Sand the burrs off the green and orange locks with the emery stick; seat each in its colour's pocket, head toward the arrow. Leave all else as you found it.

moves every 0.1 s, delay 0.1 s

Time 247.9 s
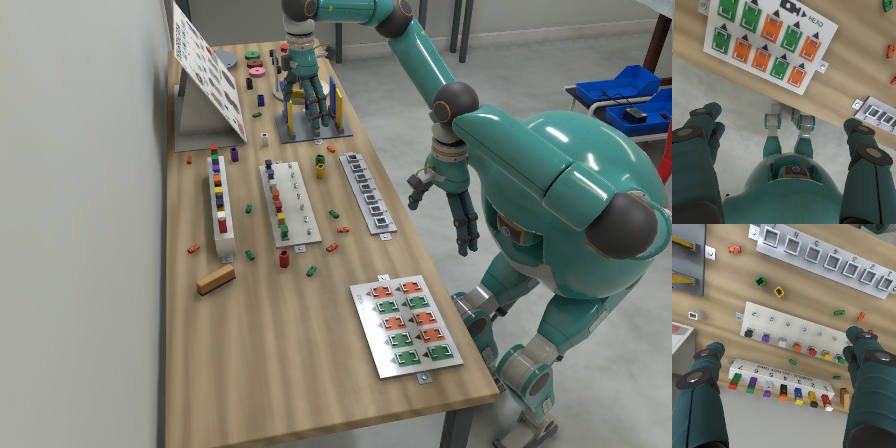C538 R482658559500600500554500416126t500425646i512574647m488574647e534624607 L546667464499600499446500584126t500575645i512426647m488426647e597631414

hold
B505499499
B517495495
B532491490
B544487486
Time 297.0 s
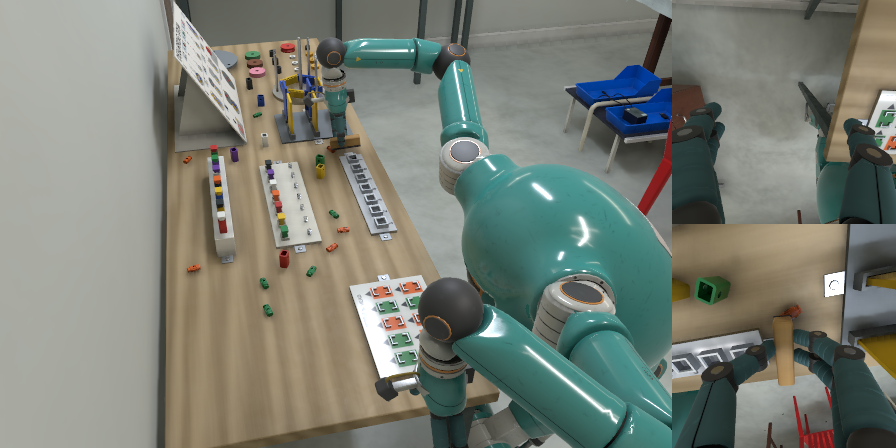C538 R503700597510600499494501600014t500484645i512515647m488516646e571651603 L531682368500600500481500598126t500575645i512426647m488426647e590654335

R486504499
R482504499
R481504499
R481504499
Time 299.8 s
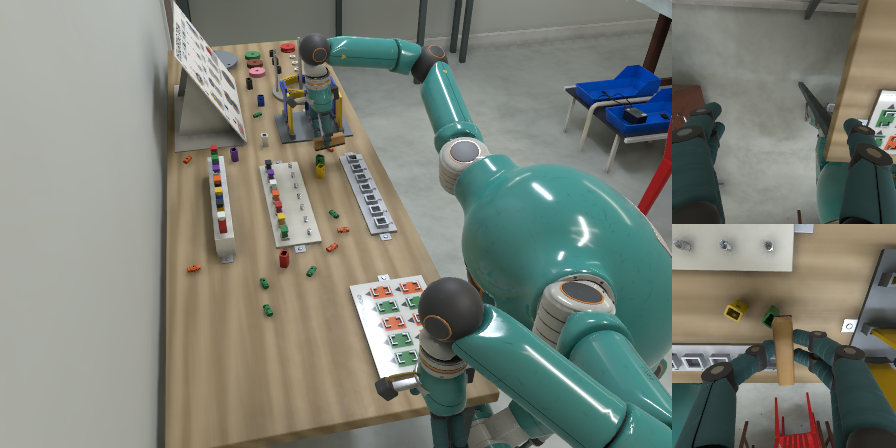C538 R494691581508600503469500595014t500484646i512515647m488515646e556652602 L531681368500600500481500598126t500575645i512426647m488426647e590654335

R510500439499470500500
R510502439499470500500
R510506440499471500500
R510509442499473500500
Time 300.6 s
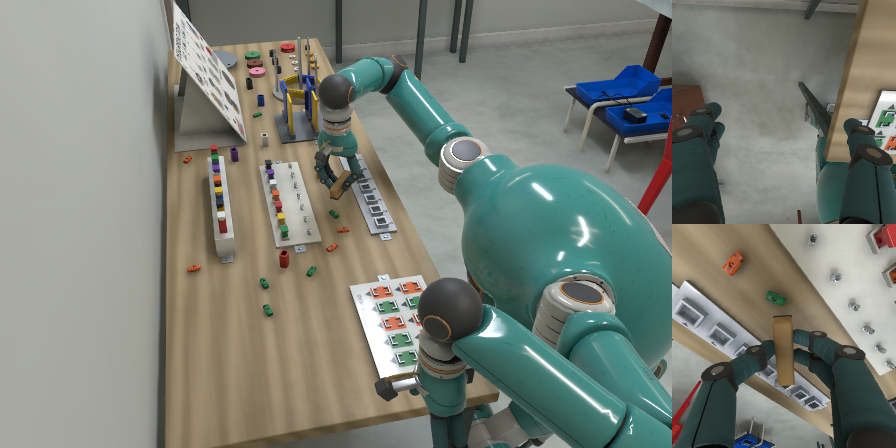C538 R502694535504600508411500546014t500484646i512515647m488515646e532655595 L531681368500600500481500598126t500575645i512426647m488426647e590654335

hold
hold
Ri500478490m500482493
hold
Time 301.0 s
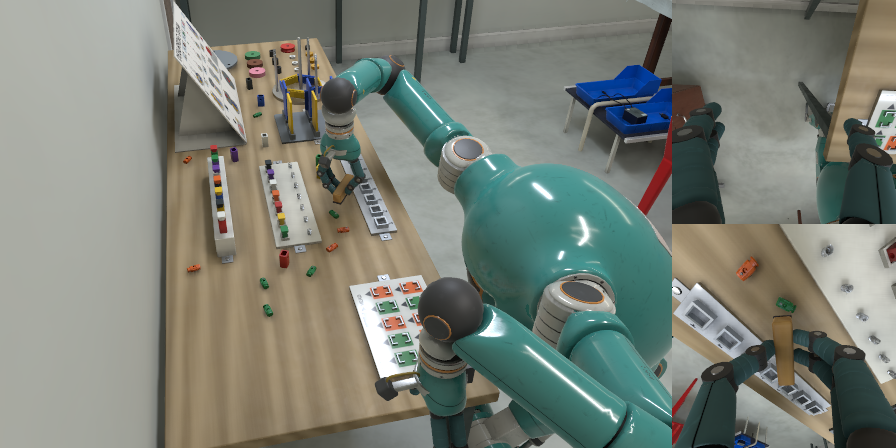C538 R503694534504600507410501543014t500484646i512515647m488515646e531655595 L531682368500600500481500598126t500575645i512426647m488426647e590654335

R498505496501500500500
R495515489503499499500
R495517488
R497510494501500499500
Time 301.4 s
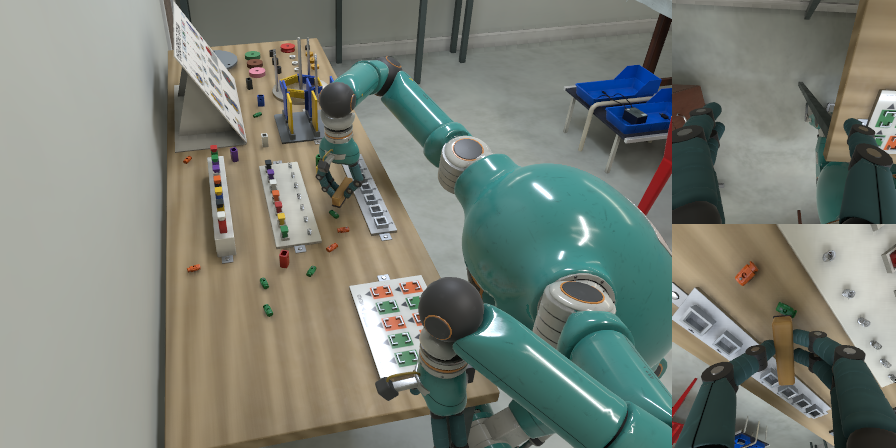C538 R502697532505600509410500543014t500484646i512515647m488516646e527656593 L531681368500600500481500598126t500575645i512426647m488426647e590654335

R498504495
R496503490
R493504485
R492504483
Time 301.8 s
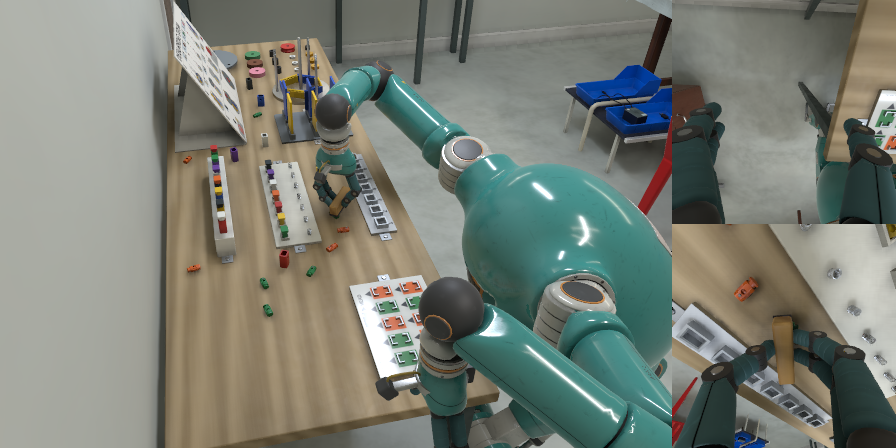C538 R501700528505599510410501543014t500484646i512515647m488516646e523657590 L531681368500600500481500598126t500575645i512426647m488426647e590654335

R492504483
R492504483
R494504487
R497503493
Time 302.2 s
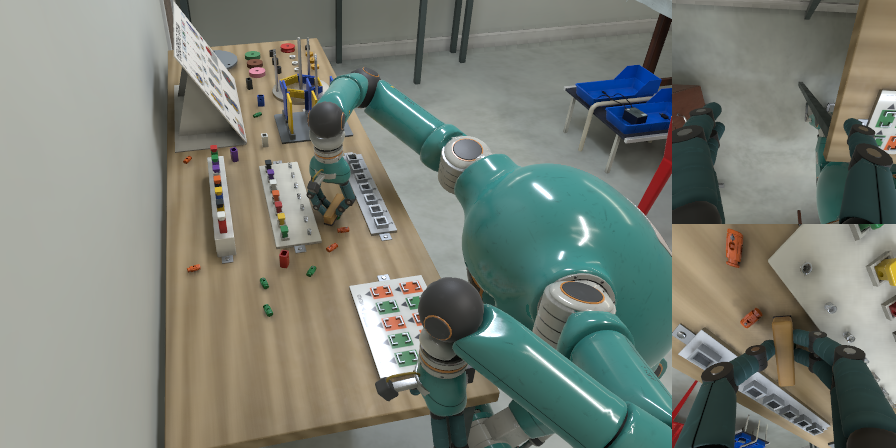C538 R497701521506599510410501543014t500484646i512515647m488516646e515659584 L531681368500600500481500598126t500575645i512426647m488426647e590654335

hold
hold
hold
R500494500
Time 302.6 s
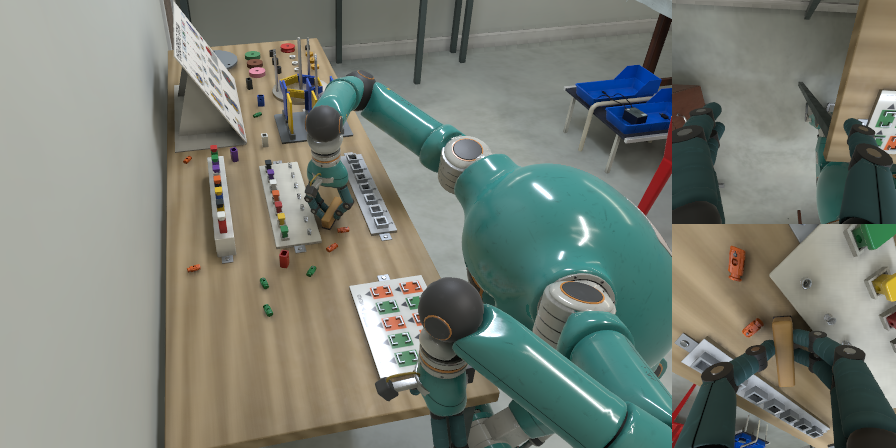C538 R496701519506599510410501543014t500484646i512515647m488516646e513660583 L531681368500600500481500598126t500575645i512426647m488426647e590654335

R502487501500498500500
R509484503500488501500
R517486505500476501500
R522491506500471500500
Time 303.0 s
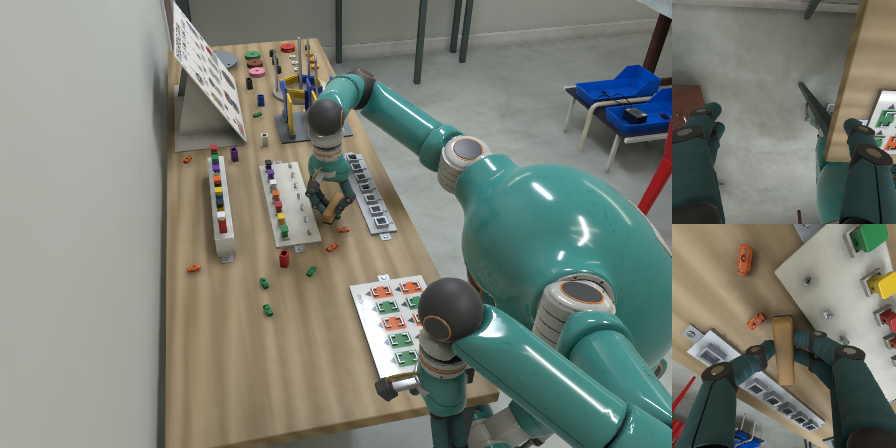C538 R498697520504599510407500536014t500484646i512515647m488516646e514658583 L531682368500600500481500598126t500575645i512426647m488426647e590654335

R521496506500472500500
R513498504500482500500
hold
R500500500
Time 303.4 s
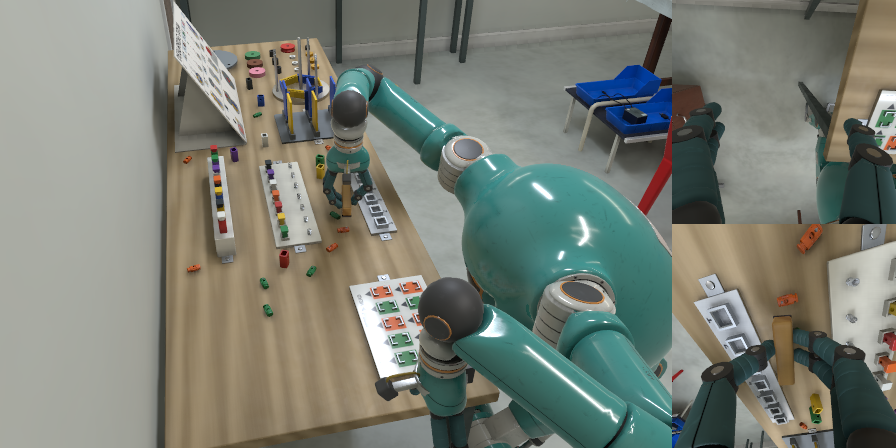C538 R506694522499599511400499500014t500484646i512515647m488516646e517657586 L531681368500600500481500598126t500575645i512426647m488426647e590654335

hold
R500502499
R501510492501503499500
R502517486502506499500
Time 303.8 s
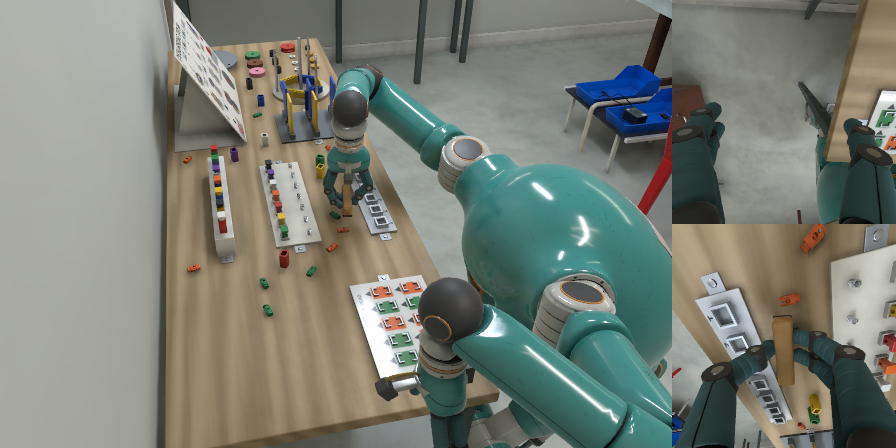C538 R506695522500599511400500499014t500484646i512515647m488516646e517657586 L531681368500600500481500598126t500575645i512426647m488426647e590654335

R501513489
R500506496
R501502500
R500502499
